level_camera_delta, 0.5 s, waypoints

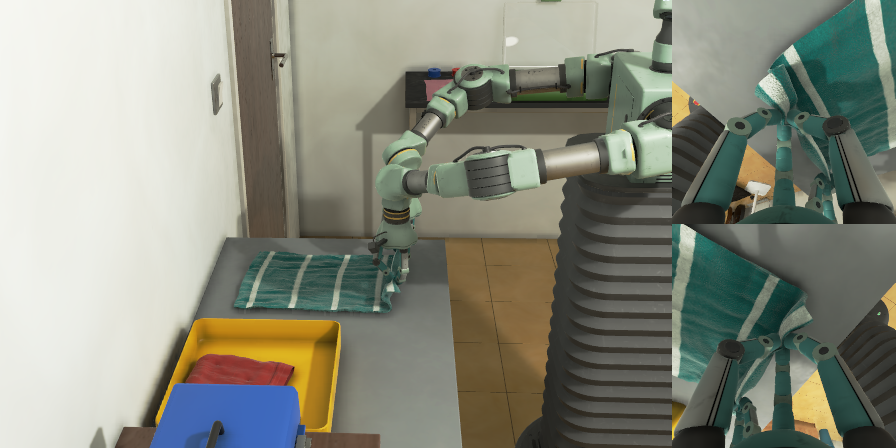R 139 1024 1911, 1 100 0, 99 -1 -14, 3, tips 0 -12 145, 7 2 147, -8 3 147. L 115 1023 1763, 0 100 -1, -99 0 15, 4, tips 0 12 146, 9 -5 147, -7 -4 148. Base. Camera 1891, -1 45 89, 100 2 0

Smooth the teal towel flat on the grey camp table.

R500499501499501501536t500526483i464481465m537480465 L500500500501500500532t500473482i465520468m536520465 B500500500
